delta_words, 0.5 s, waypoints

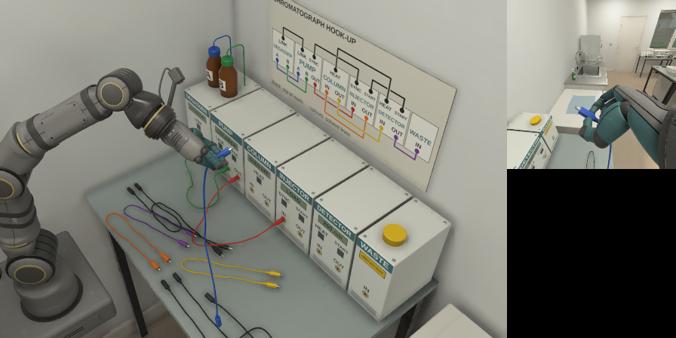R -64 637 706, 65 71 27, 39 0 -92, 2, tips 16 28 90, 15 49 91, 5 38 53. Base. Camera 1163, -1 68 73, 100 1 0

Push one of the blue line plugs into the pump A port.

R right 0 close 2t500505498i501494497m500500500 B500500500
